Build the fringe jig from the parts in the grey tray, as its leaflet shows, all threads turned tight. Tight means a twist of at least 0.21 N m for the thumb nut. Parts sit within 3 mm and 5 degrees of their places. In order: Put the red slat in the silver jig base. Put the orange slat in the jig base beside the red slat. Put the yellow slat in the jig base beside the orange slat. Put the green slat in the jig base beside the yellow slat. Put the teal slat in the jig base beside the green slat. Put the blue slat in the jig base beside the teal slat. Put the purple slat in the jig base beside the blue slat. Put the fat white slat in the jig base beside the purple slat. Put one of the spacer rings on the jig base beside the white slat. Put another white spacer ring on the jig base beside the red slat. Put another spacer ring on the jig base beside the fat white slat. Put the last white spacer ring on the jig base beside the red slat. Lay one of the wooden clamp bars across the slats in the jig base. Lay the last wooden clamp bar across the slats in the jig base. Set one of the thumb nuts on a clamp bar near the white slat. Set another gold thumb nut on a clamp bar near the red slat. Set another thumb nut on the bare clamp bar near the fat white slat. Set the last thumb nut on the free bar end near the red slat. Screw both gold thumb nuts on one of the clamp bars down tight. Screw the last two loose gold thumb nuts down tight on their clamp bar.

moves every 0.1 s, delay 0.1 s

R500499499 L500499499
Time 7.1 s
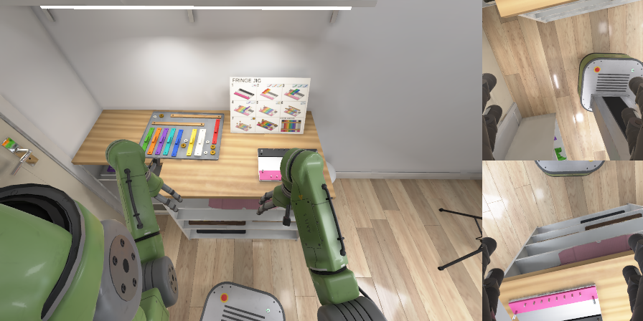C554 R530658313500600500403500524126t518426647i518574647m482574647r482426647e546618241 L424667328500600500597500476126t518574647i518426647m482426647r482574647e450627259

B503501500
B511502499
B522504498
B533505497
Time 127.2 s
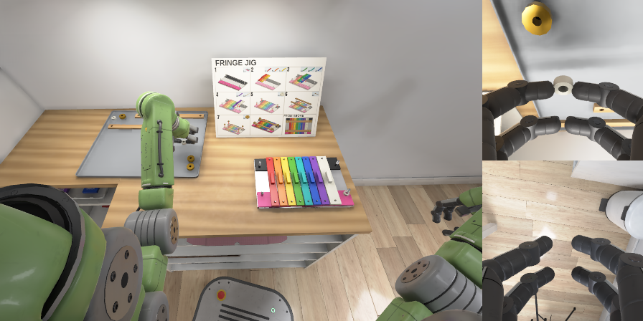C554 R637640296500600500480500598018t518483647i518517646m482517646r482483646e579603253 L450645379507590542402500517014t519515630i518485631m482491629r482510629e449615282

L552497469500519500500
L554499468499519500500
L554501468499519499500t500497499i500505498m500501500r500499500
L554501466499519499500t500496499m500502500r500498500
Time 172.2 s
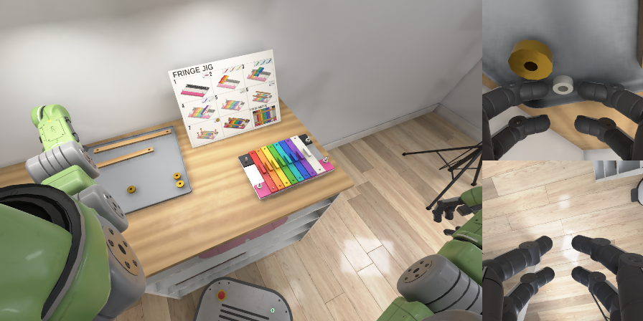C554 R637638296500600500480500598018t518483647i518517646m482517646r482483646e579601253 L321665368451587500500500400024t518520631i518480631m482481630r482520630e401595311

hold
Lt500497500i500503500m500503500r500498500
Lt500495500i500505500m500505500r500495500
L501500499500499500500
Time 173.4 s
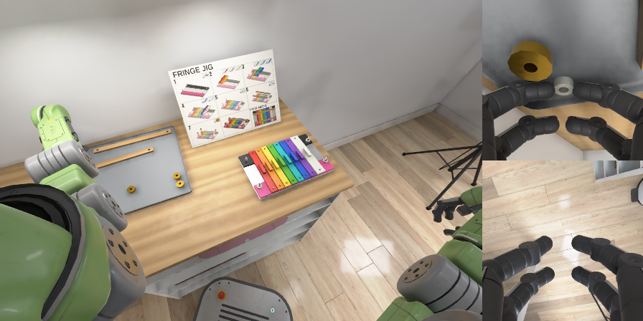C554 R638638296500600500480500598018t518483647i518517646m482517646r482483646e579601253 L321663368451587500500500400014t518516630i518486630m482490629r482510629e401594311

L506464495500505500500i500503499
L516454493500510500500m500500501e517512481
L537465493500516500500
L556483496500520500500
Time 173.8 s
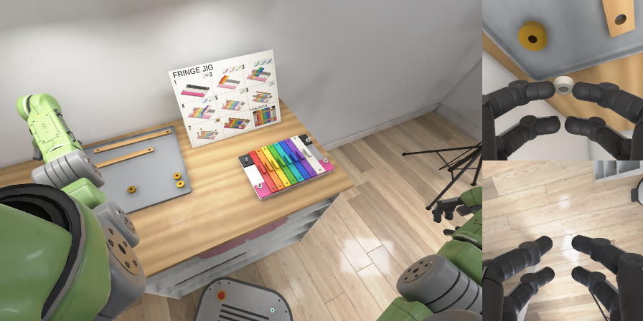C554 R638639296500600500480500598018t518483647i518517646m482517646r482483646e579602253 L328650366452587507487500401014t518515630i518485630m482490629r482510629e409601304

L566497498500522500500
L568498499500523500500
L568500500499523499500i500504498m500501499
L567500500499523499500t500496499i500506498m500502499r500498500
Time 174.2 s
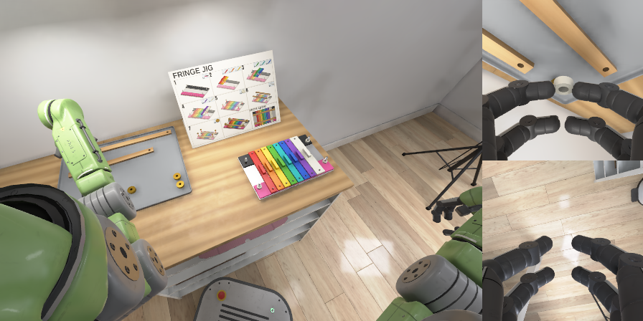C554 R637639296500600500480500598018t518483647i518517646m482517646r482483646e579602253 L358649367457587523453500412014t518515630i518485630m482491629r482510629e425613291

L566500501499523499500
L566500501500523499500
L567499502500523499500
L567500502500523499500
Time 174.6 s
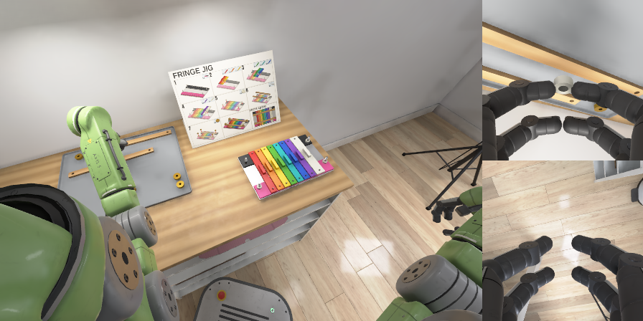C554 R637639296500600500480500598018t518483647i518517646m482517646r482483646e579602253 L382649367465587534430500429013t518515631i518486631m482492629r482508629e438618281

L566500503500523499500
L566500503500523499500e518508483
L567500504500523500500e515506485
L567500504499523499500e513504488
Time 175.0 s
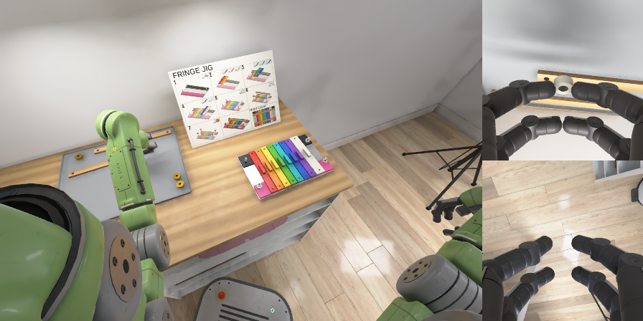C554 R637639296500600500480500598018t518483647i518517646m482517646r482483646e579601253 L410648369477587544411499455013t518515631i518486631m482492629r482508629e445620273

L567499505499524499500e511502491
Re500499500 L567500504500524499500e510503494
L568501503500523499500
L568500502500523499500
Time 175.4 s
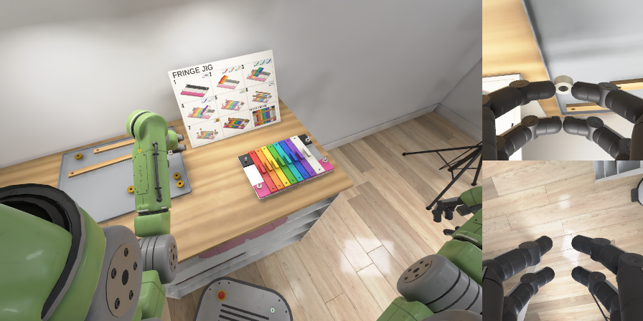C554 R637639297500600500480500598018t518483647i518517646m482517646r482483646e579601253 L442648371494587548401499489013t518515631i518486631m482492629r482508629e450621270

L569499501500524499500
L568500500500524499500
L568500499500523499500
L568500498500523499500
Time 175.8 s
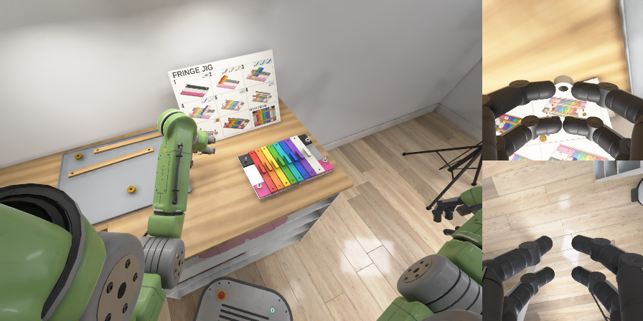C554 R637639297500600500480500598018t518483647i518517646m482517646r482483646e579601253 L470648371510587548402499522013t518515631i518486631m482492629r482508629e453621270

L568500496500524499500
L566500496500523499500
L559499496500521499500
L550499496500518499500
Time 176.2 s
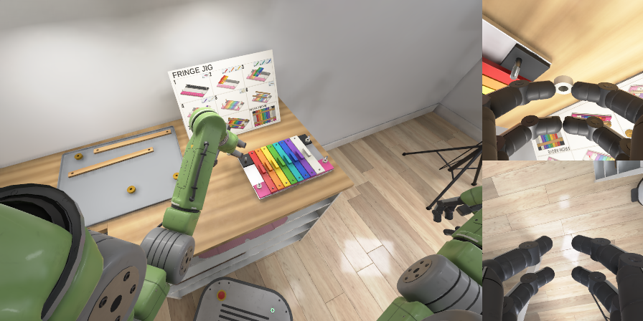C554 R637639296500600500480500598018t518483647i518517646m482517646r482483646e578601253 L496648370524588542414499550013t518515631i518486631m482492629r482508629e458620274

L536500495500514499500
L522499496500509499500
L509499498t500497499i500505497r500501500
Lt500498499m500499500
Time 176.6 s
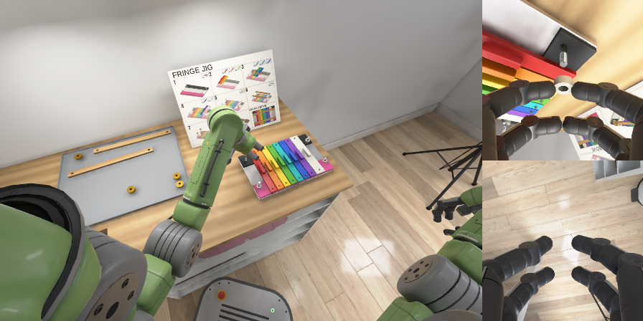C554 R637639296500600500480500598018t518483647i518517646m482517646r482483646e578601253 L504648369528587539420499559013t518515631i518486631m482492629r482508629e460620277

L499500499
Li500504498
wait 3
L498500500
hold
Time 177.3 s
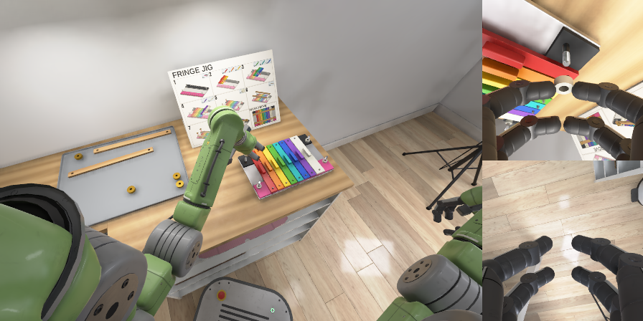C554 R637639296500600500480500598018t518483647i518517646m482517646r482483646e578601253 L504648369529587539419500559013t518515631i518486630m482491629r482509629e460620277

hold
hold
L499502499500500501500
L499505499501500501500
L499510499502500502500
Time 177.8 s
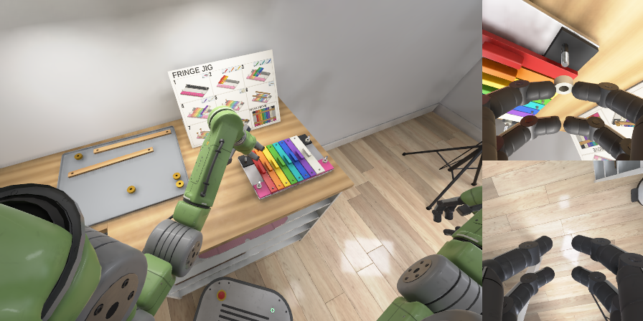C554 R637639296500600500480500598018t518483647i518517646m482517646r482483646e578601253 L504648369528588539419499559013t518515631i518486630m482491629r482509629e460620276

L498515499502500503500
L498518499
L499518499
L499516500
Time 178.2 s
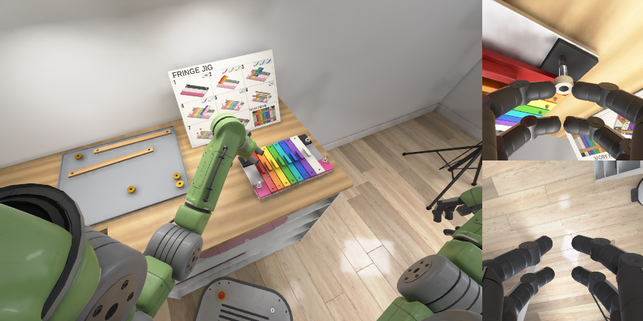C554 R637639296500600500480500598018t518483647i518517646m482517646r482483646e578601253 L504656369525588541420496559013t518515631i518486630m482491629r482509629e460623275

L499514499
L499510499
L499506499
hold
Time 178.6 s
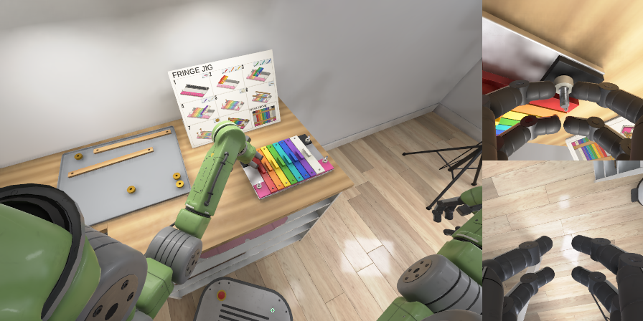C554 R637639296500600500480500598018t518483647i518517646m482517646r482483646e578601253 L504660369526588541420496559013t518515631i518486630m482491629r482509629e460625274

hold
hold
Lt500498499i500502499
Lt500501500i500501500
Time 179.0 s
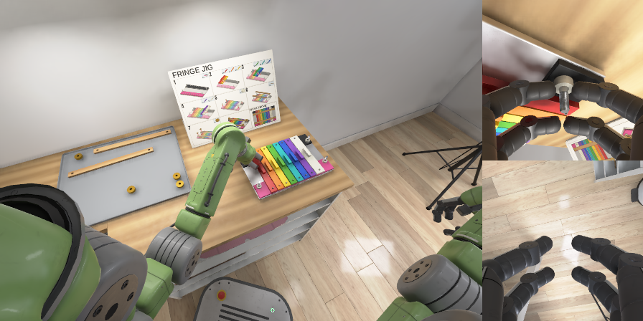C554 R637639296500600500480500598018t518483647i518517646m482517646r482483646e578601253 L504661369525588541420496559013t518515631i518486631m482491629r482509629e459625274

L499498499i500499500m500499500r500501500
L499497499t500502500i500498500m500498500r500502500
L500496500t500502500i500497500m500497500r500503500
L500495500t500503500i500497500m500496500r500504500
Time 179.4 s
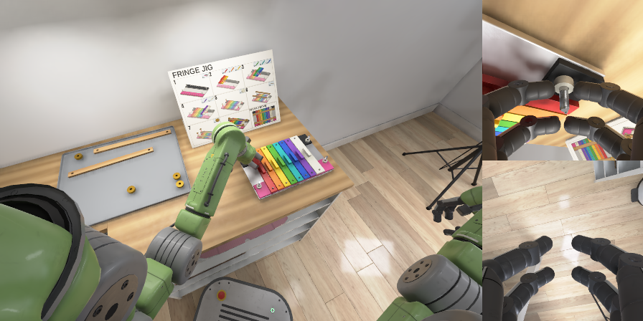C554 R637639296500600500480500598018t518483647i518517646m482517646r482483646e578601253 L504660369526588541420496559017t518517631i518484631m482490629r482510629e460624274

L499489499t500504500i500496500m500492501r500508501
L499483499t500502499m500492501r500508501
L499478499m500494501r500506501
L499477499r500503501
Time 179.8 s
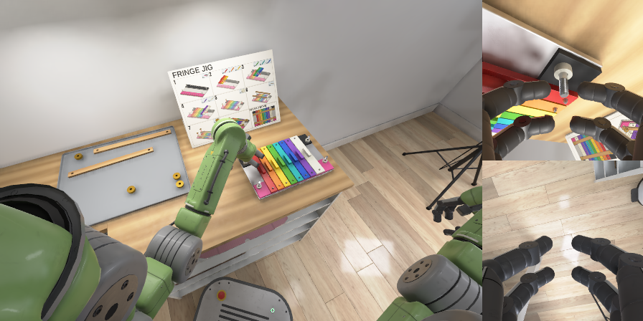C554 R637639296500600500480500598018t518483647i518517646m482517646r482483646e578601253 L504654369526587541420496559024t518520630i518480631m482482630r482518630e460622275

L499480499m500498501
L499484500
L499490500
hold
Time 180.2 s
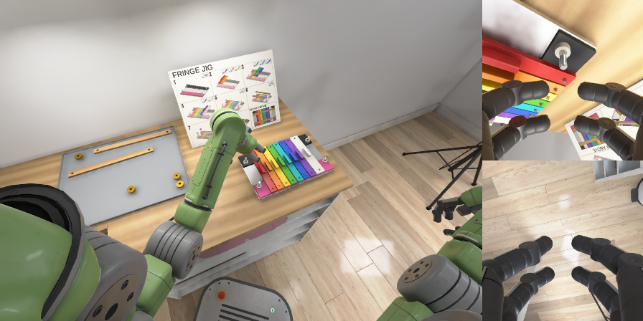C554 R637639296500600500480500598018t518483647i518517646m482517646r482483646e578601253 L504647369525587541420496559024t518520630i518480631m482480630r482519630e461620276

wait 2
Lt500502503i500498502m500498502r500503502
Lt500513511i500487511m500487511r500514511
Lt500532517i500467517m500467517r500533517
Lt500543514i500458514m500458514r500542514
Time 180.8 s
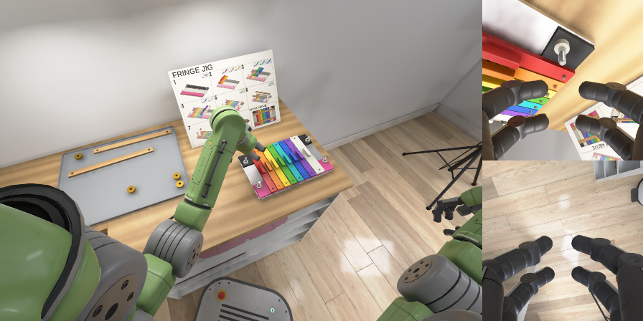C554 R637639296500600500480500598018t518483647i518517646m482517646r482483646e578601253 L504647369525588541420496559050t518534641i518467642m482467641r482533641e461620277

Lt500536506i500463506m500463506r500537506
Lt500524499i500474499m500474499r500526499
hold
Lr500506499
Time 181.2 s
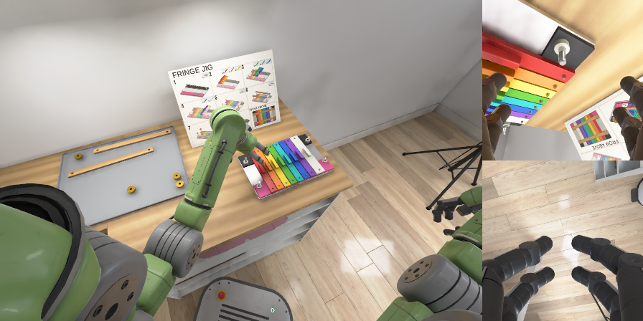C554 R637639296500600500480500598018t518483647i518517646m482517646r482483646e578601253 L504647369525588541420496559125t518571647i518429648m482430647r482571647e461620276

hold
Lt500501500
L495500499500498500500t500490500i500505500m500506500r500494500
L488499500499493500500t500487500i500511500m500512500r500488500
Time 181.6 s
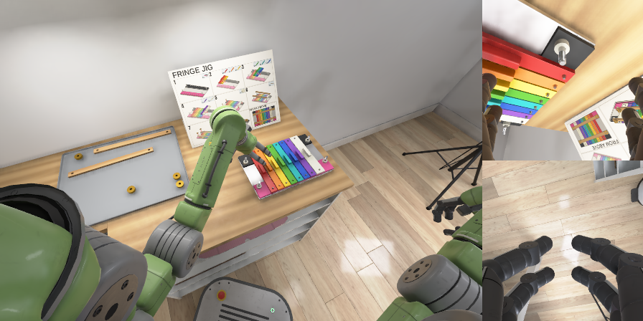C554 R637639296500600500480500598018t518483647i518517646m482517646r482483646e578601253 L503647369525588541419496559126t518572647i518427647m482427647r482573647e460620276

L475499501497484501500i500511500m500512500r500488500
L459499503495473502500t500492500i500510500m500511500r500489500
L447499504493466502500t500494500i500510500m500511500r500489500
L442498505493462501500t500495500i500511500m500511500r500489500
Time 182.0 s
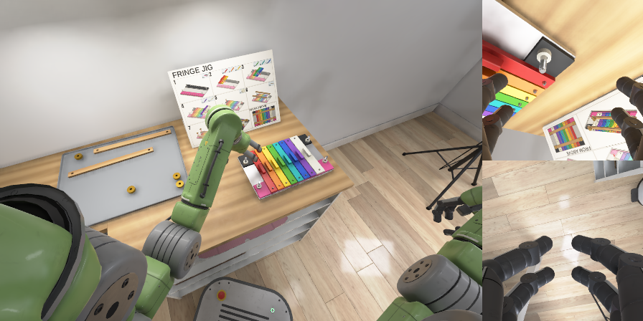C554 R637639296500600500480500598018t518483647i518517646m482517646r482483646e578601253 L491647370512590542406497535104t518559647i518439647m482441647r482559647e459618276

L440498506493461501500t500495500i500510500m500511500r500489500
L440499506492461500500t500494500i500510500m500511500r500489500
L440499506492461499500t500493500i500511500m500512500r500489500
L440498505493461498500t500492500i500511500m500512500r500489500
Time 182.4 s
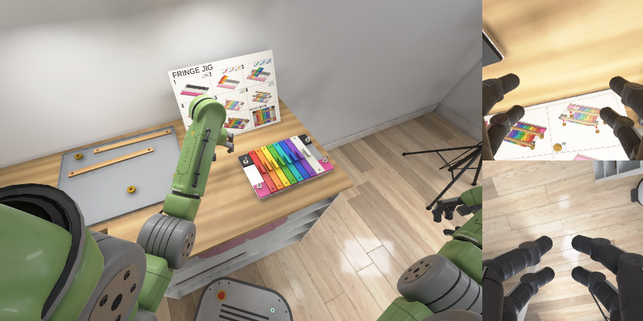C554 R637639296500600500480500598018t518483647i518517646m482517646r482483646e578601253 L466647372492594532402498480084t518552647i518452647m482454647r482546647e456612282

L440498505494461497500t500492500i500511500m500512500r500488500
L439498506494461496500t500492500i500512500m500512500r500488500
L439499506495461495500t500492500i500512500m500512500r500488500
L439499506496461494500t500490500i500512500m500511500r500488500
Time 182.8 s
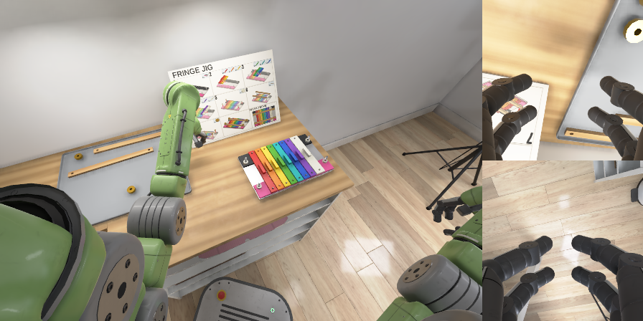C554 R637639296500600500480500598018t518483647i518517646m482517646r482483646e579601253 L438647375483598513432498426058t518541647i518467647m482470647r482531647e450604292

L439499505497461494500t500488500i500507500m500506500r500494500
L439498505498461493500t500488500i500506500m500504500r500495500e472482527
L439499504499462493500t500488500i500504500e469483525
Re500499501 L439500504500462493500t500497499i500508498m500507498r500493498e466489524
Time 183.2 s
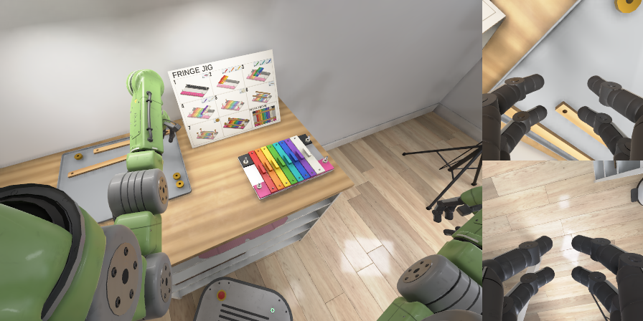C554 R637639296500600500480500598018t518483647i518517646m482517646r482483646e579601253 L416647376489599502475499403038t518528647i518475647m482476647r482524647e439597302

Re500498501 L443502504501463494500t500498500i500502500m500501500r500499500e466492521
L448504504502467494500t500498500
L460503503502474496500i500498500
L474502501502483498500i500499500
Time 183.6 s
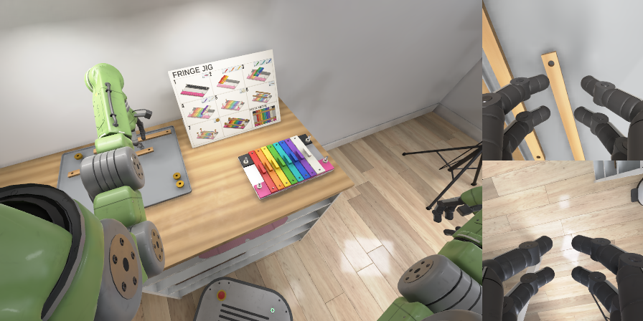C554 R637638296500600500480500598018t518483647i518517646m482517646r482483646e579600253 L394648378498600499525499403030t518524647i518478647m482478647r482522647e425592309

L487501501502491499500
L495500500
hold
hold
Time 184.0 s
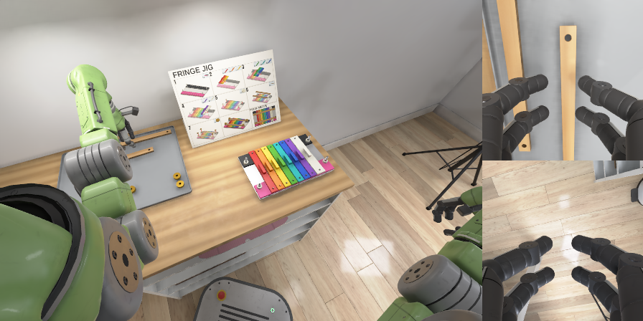C554 R637639296500600500480500598018t518483647i518517646m482517646r482483646e579600253 L388648379500600500536500407029t518523647i518477647m482478647r482522647e423591310

hold
hold
L502499499
hold
hold
